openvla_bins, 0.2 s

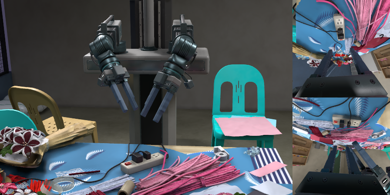R -52 30 1210, 41 83 -37, 82 -16 54, 28. L 14 56 1211, -45 89 -10, 57 20 -80, 59. Camera 543, -2 -96 -26

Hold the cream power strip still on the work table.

128 143 132 128 128 128 89 129 143 132 128 128 128 188
